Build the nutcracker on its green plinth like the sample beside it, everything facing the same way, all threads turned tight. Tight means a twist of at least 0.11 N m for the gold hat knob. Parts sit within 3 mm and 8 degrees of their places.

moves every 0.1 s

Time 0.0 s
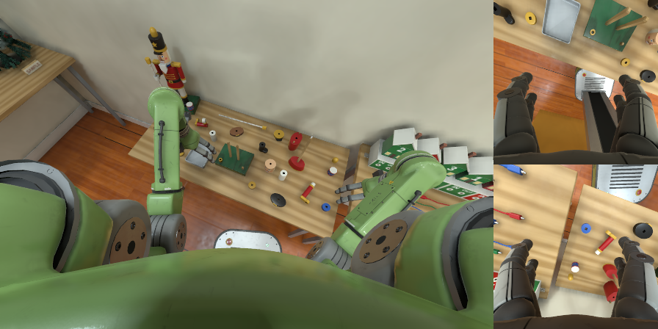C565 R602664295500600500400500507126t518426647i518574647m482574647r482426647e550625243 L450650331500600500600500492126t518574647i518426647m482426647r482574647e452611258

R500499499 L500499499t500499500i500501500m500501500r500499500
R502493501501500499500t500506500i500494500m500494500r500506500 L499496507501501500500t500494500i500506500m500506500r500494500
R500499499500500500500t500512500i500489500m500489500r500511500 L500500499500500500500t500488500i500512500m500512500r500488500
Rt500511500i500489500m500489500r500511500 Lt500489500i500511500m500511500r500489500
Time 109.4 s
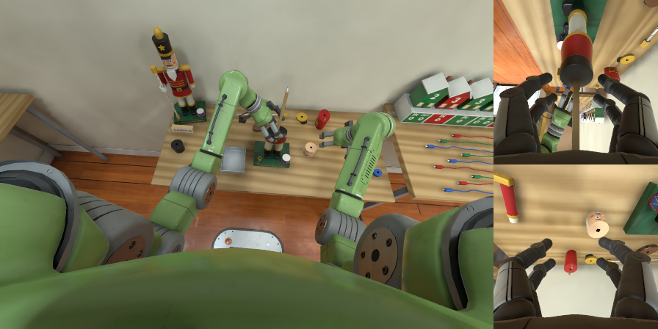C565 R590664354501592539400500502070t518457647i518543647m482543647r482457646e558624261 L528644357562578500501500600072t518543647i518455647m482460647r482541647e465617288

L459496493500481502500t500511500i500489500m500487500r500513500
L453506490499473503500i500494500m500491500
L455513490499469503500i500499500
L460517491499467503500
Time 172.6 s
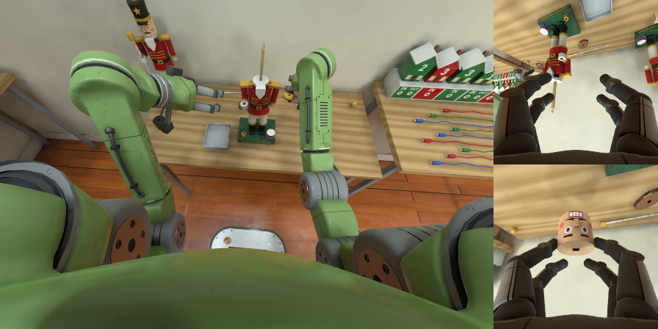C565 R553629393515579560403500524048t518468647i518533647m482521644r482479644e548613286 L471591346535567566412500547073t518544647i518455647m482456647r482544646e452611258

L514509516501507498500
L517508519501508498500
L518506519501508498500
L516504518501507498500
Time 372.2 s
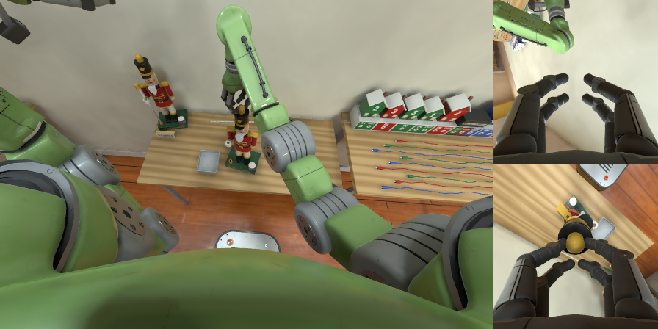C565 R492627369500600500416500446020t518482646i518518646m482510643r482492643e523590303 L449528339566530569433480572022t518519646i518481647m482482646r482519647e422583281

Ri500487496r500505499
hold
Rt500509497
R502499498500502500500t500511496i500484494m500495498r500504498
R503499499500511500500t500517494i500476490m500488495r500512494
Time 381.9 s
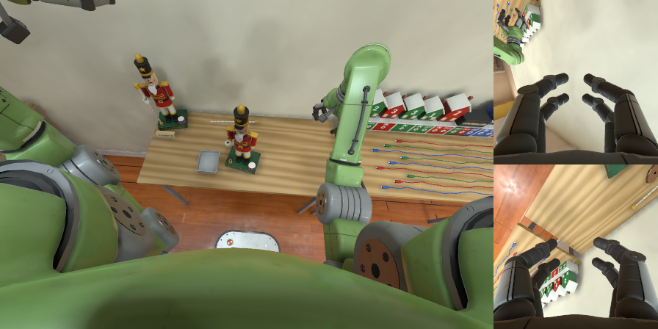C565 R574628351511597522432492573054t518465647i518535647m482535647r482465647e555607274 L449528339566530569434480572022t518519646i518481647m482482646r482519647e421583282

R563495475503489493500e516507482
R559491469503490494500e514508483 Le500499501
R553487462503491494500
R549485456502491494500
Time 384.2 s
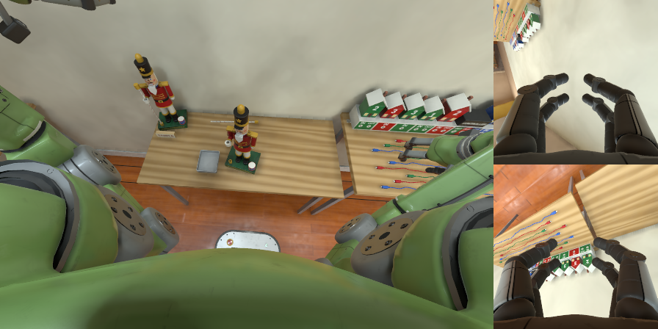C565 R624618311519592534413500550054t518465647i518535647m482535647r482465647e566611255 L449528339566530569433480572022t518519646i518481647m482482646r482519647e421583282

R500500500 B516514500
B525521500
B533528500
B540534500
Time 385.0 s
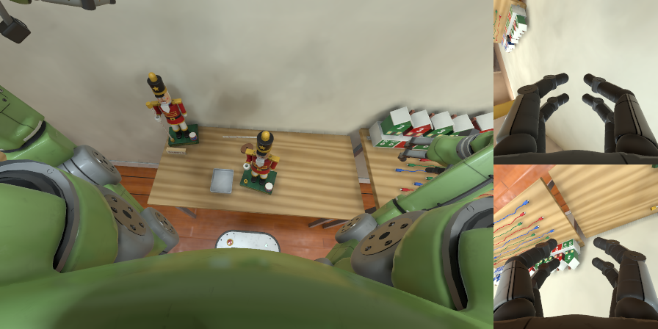C565 R625618311519592534413500550054t518465647i518535647m482535647r482465647e567611255 L449528340566530569433481572022t518519646i518481647m482481646r482519647e421583282

B552545500
R500499498 B551543500
B547540500
B543536500
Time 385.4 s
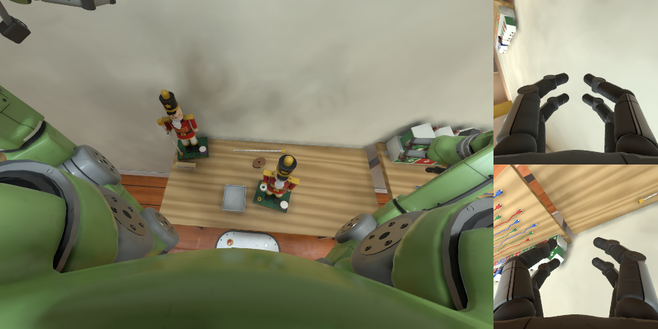C565 R625618311520592534413500550054t518465647i518535647m482535647r482465647e567611254 L449528339566530569433481572022t518519646i518481647m482481646r482519647e422583281

B537531500
B529525499
B521518500
B513511500
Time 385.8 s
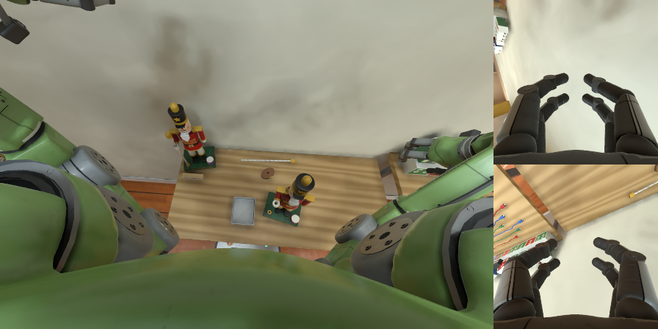C565 R625618310520592533413500550054t518465647i518535647m482535647r482465647e567611254 L449528339566530569434481572022t518519646i518481647m482481646r482519647e421583281

hold
hold
hold
hold
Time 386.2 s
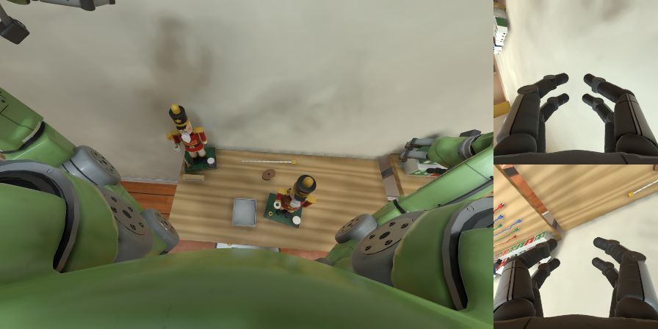C565 R625618311519592534413500550054t518465647i518535647m482535647r482465647e566611255 L449527339566530569434480572022t518519646i518481647m482481646r482519647e421583282

hold
hold
hold
hold
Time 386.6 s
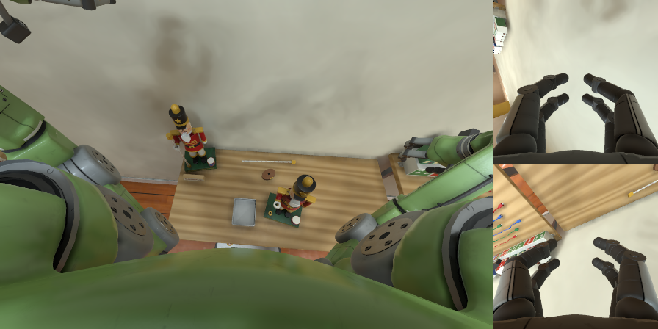C565 R625618311519592534413500550054t518465647i518535647m482535647r482465647e567611255 L449528340566530569433481572022t518519646i518481647m482481646r482519647e421583282

hold
hold
hold
R500501499 L500501499
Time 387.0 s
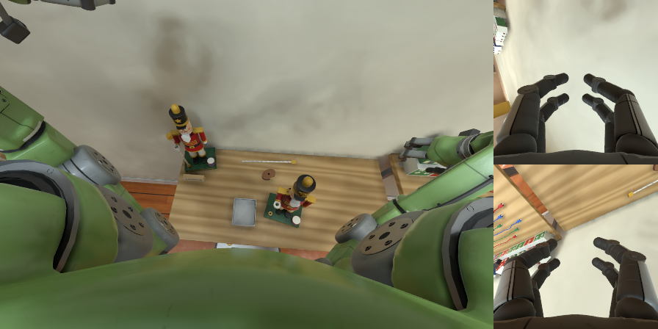C565 R625618311519592534413500550054t518465647i518535647m482535647r482465647e566611255 L449528339566530569433480572022t518519646i518481647m482481646r482519647e421583282

R500505500e500505500 L500505500e500505501
R500510500e500511500 L500510500e500510501
R500515499e500516500 L500515499e500515500
R500519499e500519500 L500519498e500519499
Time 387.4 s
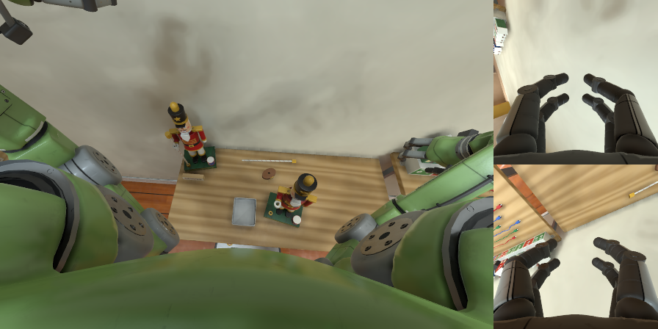C565 R625619311520592534413500550054t518465647i518535647m482535647r482465647e567612255 L449528340566530569433480572022t518519646i518481647m482481646r482519647e421583282

R500523498e500523500 L500523497e501523499
R500525498e500525500 L500525498e501525499
R500526499e500526500 L500525498e501526500
R500525499e500525500 L500524499e500525500
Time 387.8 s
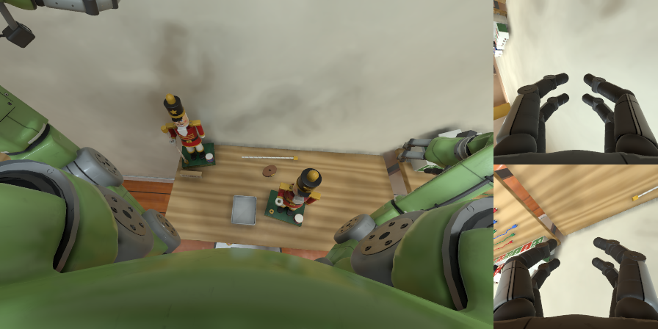C565 R625619311519592534413500550054t518465647i518535647m482535647r482465647e566614255 L449529340566530569433480572022t518519646i518481647m482481646r482519647e421586282

R500523499e500523500 L500523499e500523501
R500521499e500522500 L500522499e500522500
R500521499e500522500 L500521498e500522500
R500522498e500522500 L500522498e500522500
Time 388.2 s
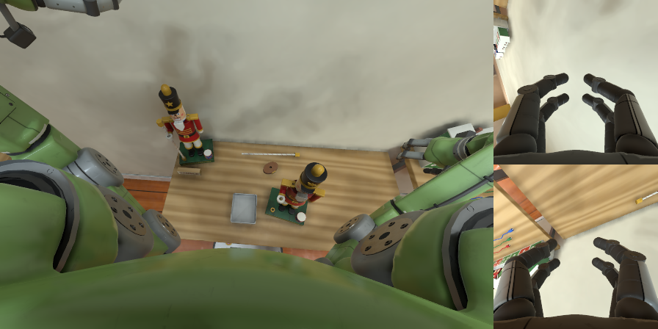C565 R625620312519592534413500550054t518465647i518535647m482535647r482465647e566613255 L449529340566530569433480572022t518519646i518481647m482481646r482519647e422585281

R500521498e500522500 L500521498e500521501
R500521499e500522500 L500521499e500522500
R500520499e500521500 L500520499e500521501
R500520499e500520500 L500519499e500520501
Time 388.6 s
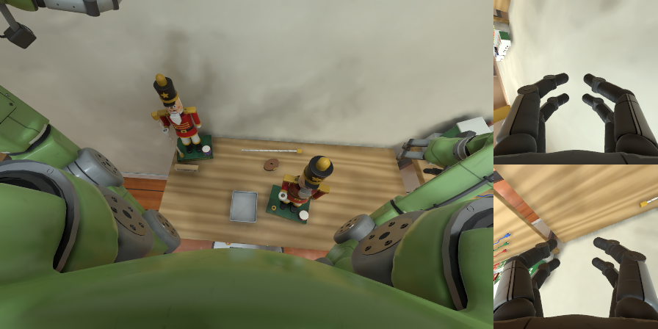C565 R625620311519592534413500550054t518465647i518535647m482535647r482465647e566613255 L449529340566530569433480572022t518519646i518481647m482481646r482519647e421585282

R500520499e500520500 L500520498e500520500
R500520499e500520500 L500520498e500521500
R500520499e500521500 L500520498e500521500
R500520499e500521500 L500520499e500521500
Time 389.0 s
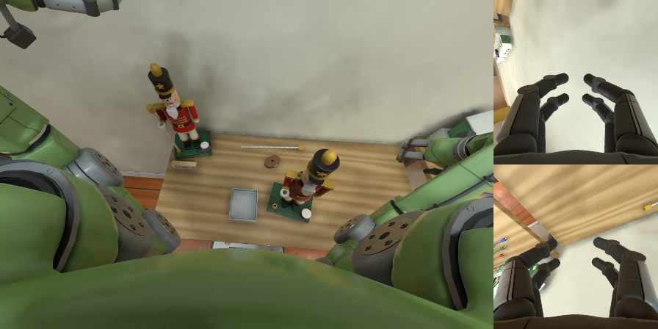C565 R625620312519592534413500550054t518465647i518535647m482535647r482465647e566613255 L449530339566530569433480572022t518519646i518481647m482481646r482519647e421585282

R500520499e500521500 L500520499e500521500
R500519499e500520500 L500520499e500520500
R500518499e500519500 L500518498e500519500
R500518499e500519500 L500518498e500519500
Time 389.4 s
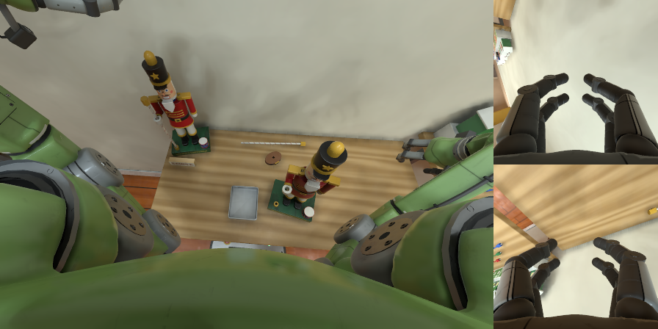C565 R625620311519592534413500550054t518465647i518535647m482535647r482465647e566613255 L449530340566530569433480572022t518519646i518481647m482481646r482519647e421585282

R500519499e500520500 L500519498e500519500
R500519499e500520500 L500519499e500520500
R500518499e500519500 L500518499e500518501
R500515499e501517501 L500515499e499516502
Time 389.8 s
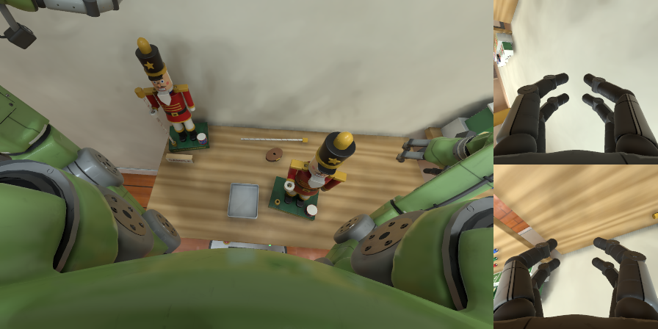C565 R625620311519592534413500550054t518465647i518535647m482535647r482465647e566613255 L449530340566530569433480572022t518519646i518481647m482481646r482519647e421585282

R500511499e501513501 L500510499e498512502
Re501507501 L500505499e499506502
R500501499 Le500502500
hold
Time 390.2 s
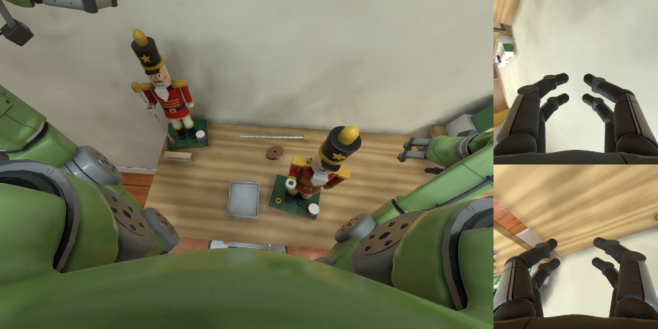C565 R625619311520592534413500550054t518465647i518535647m482535647r482465647e567612256 L449529340566530569434480572022t518519646i518481647m482481646r482519647e421584282

hold
L501502499499500499500
Re500499500 L509509500496499496500e504511504
L519519500493498492500
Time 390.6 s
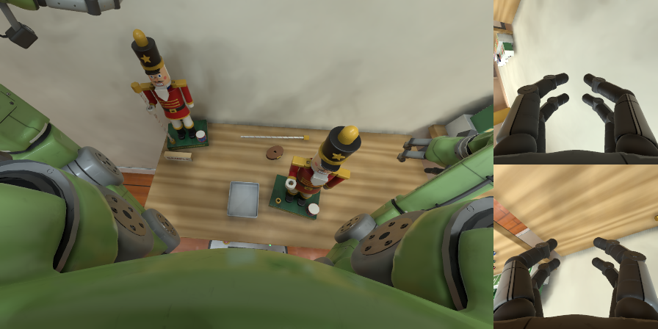C565 R625619312519592534413500550054t518465647i518535647m482535647r482465647e567612256 L450530340566530569433484572022t518519646i518481647m482481646r482519647e422585283

L531530501487496487500
L540537502482495483500
L544542502478494480500
L544543502476494480500
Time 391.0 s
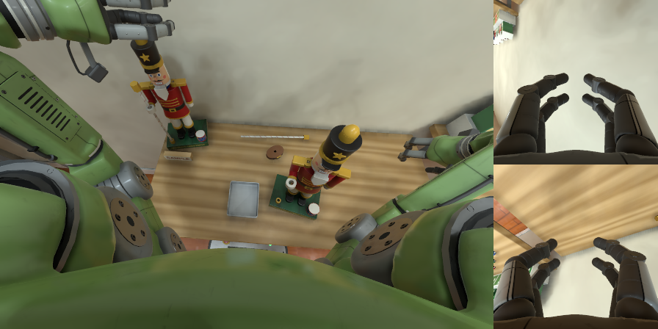C565 R625618311520592534413500550054t518465647i518535647m482535647r482465647e566611255 L465544341568530567428516567022t518519646i518481647m482481646r482519647e434599280

L543542502474494480500
L541540502473494481500
L539539503472493483500
L538537503471492485500
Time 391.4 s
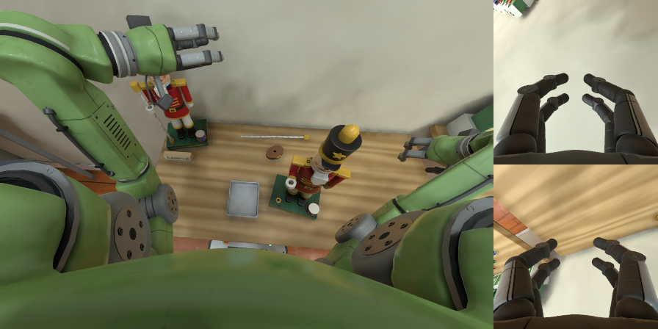C565 R625618312519592534413500550054t518465647i518535647m482535647r482465647e566611256 L483561343571535561432558545022t518519646i518481647m482481646r482519647e446609272

L537536502470492486500
L536535502470492487500
L535535503470491489500
L535536505470490491500
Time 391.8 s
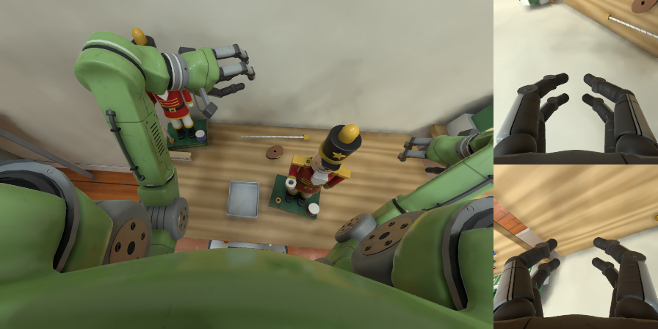C565 R624618312519592534413500550054t518465647i518535647m482535647r482465647e566611256 L498577344571546553443582506022t518519646i518481647m482481646r482519647e452611267

L534536506470489493500
L533537507469488494500
L532537508469488497500
L531538510470487499500
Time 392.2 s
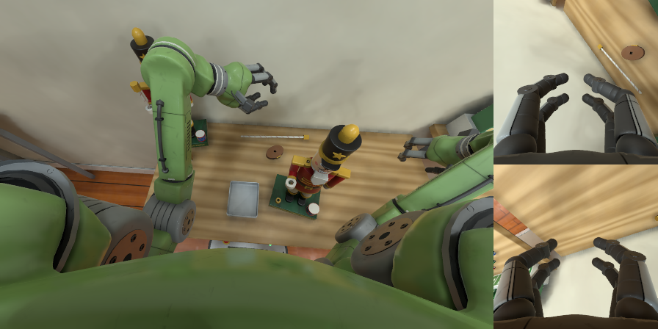C565 R624618312519592534413500550054t518465647i518535647m482535647r482465647e566611256 L511591346569559542451581466022t518519646i518481647m482481646r482519647e456608269

L531539511470486502500
L532541512471485504500
L532541513472484507500
L533543514473483510500
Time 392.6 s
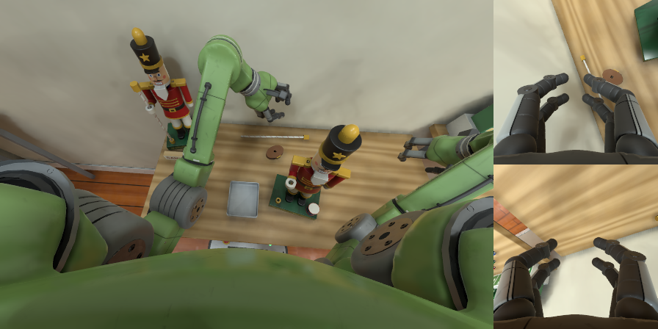C565 R624618312520592534413500550054t518465647i518535647m482535647r482465647e566611256 L526611351557579524461551423022t518519646i518481647m482481646r482519647e464602277

L535545515476483513500
L537547515478482516500
L539549516482482519500
L539550516486482520500
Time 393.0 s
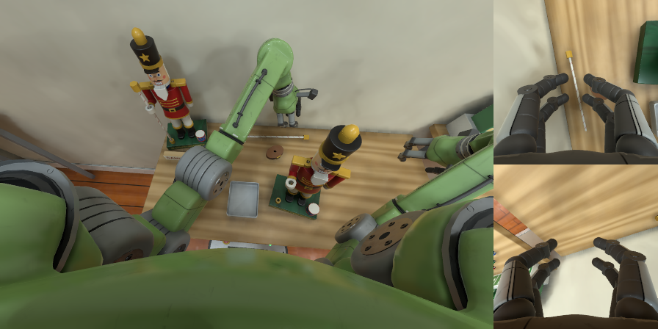C565 R624618311520592534413500550054t518465647i518535647m482535647r482465647e566611255 L541632357533594506476514404022t518519646i518481647m482481646r482519647e479594291

L536549514491484520500
L530547511495486518500
L519538507498491513500
L509529503500495508500
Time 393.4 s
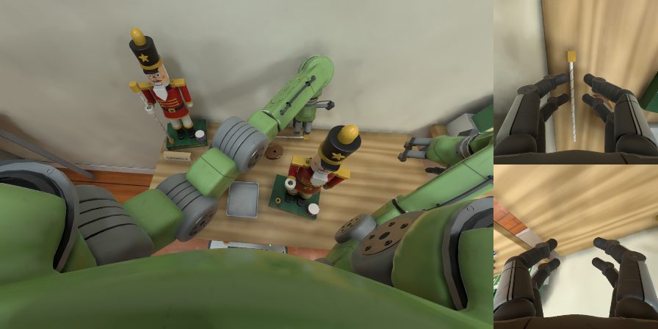C565 R624618311519592534413500550054t518465647i518535647m482535647r482465647e565611255 L552652361507600499493499400022t518519646i518481647m482481646r482519647e497586303

L502515502
L499504500502499500500
L499499500
hold
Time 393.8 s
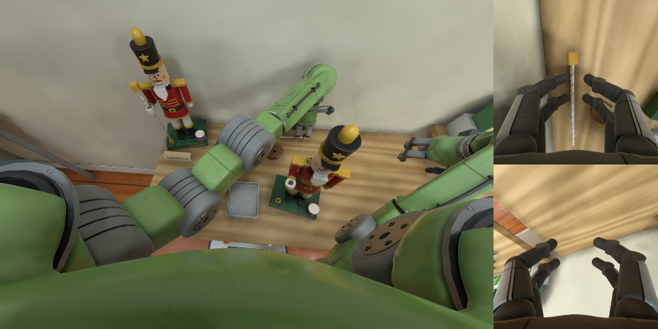C565 R624618311519592534413500550054t518465647i518535647m482535647r482465647e566611255 L553656362504600500496501400022t518519646i518481647m482481646r482519647e499587304

hold
hold
hold
L498498500
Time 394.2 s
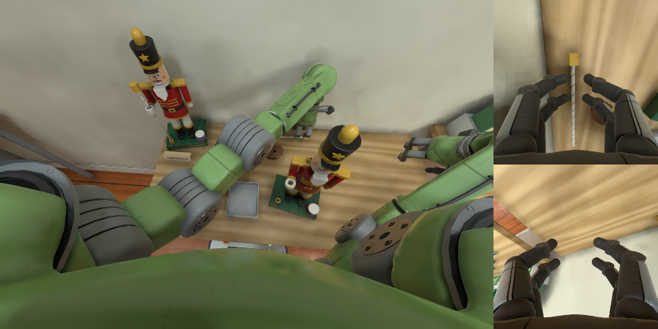C565 R624618311519592534413500550054t518465647i518535647m482535647r482465647e566611255 L553656362504600501496501400022t518519646i518481647m482481646r482519647e499587304

hold
hold
hold
L499507501e502506502
L499515501500499501500
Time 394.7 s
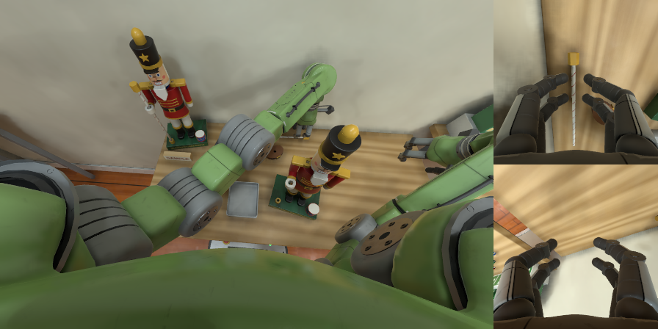C565 R624618311519592534413500550054t518465647i518535647m482535647r482465647e566611255 L553657363504600501496501400022t518519646i518481647m482481646r482519647e499587304

L499520502501499501500
L500520502501499500500
L499519501501499500500
L499514500501499500500t500497500i500503500m500501501r500497500
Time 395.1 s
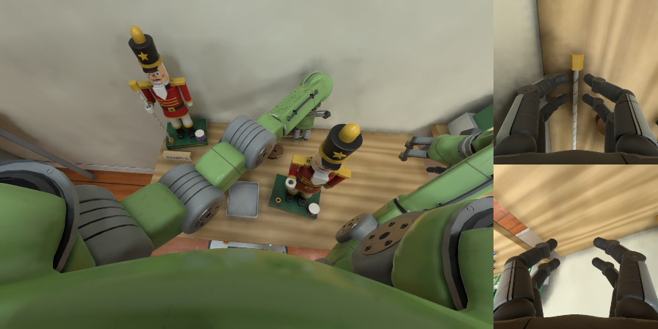C565 R624617311519592534413500550054t518465647i518535647m482535647r482465647e566611255 L553665364503600501497501400022t518519646i518481647m482481646r482519647e501589306

L499508500t500495500i500505500m500504501r500495500
Lt500495500r500495500
Lt500495500i500505500m500506500r500495500
Lt500495500i500505500m500506500r500495500
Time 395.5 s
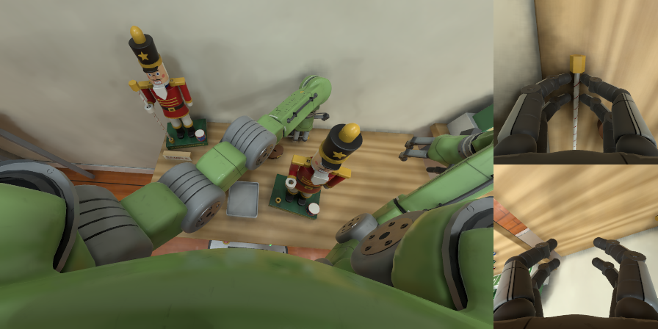C565 R624617311519592534413500550054t518465647i518535647m482535647r482465647e566611255 L553667364503600502498502400011t518513646i518486647m482485647r482514647e501590306

Lt500495500i500505500m500506500r500495500
Lt500495500i500505500m500506500r500495500
Lt500501500i500501500m500504500r500495500
Lt500497498i500505498m500506497r500495498
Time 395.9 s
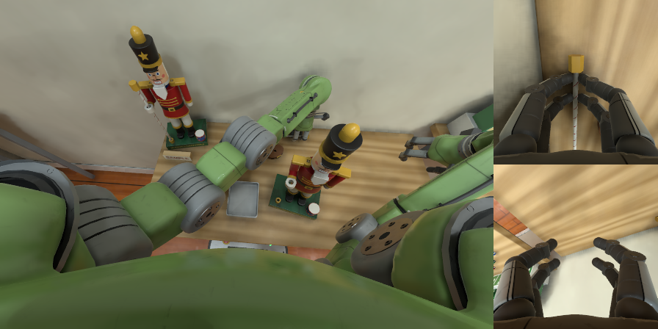C565 R624617311519592534413500550054t518465647i518535647m482535647r482465647e566611255 L553667364503600502498502400006t518511647i518489647m482489648r482511648e501590306

Lt500492496i500511495m500512494r500489495
Lt500488495i500517492m500517491r500484492
Lm500517492r500483492
hold
Lr500484492
L499500499
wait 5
L499498499
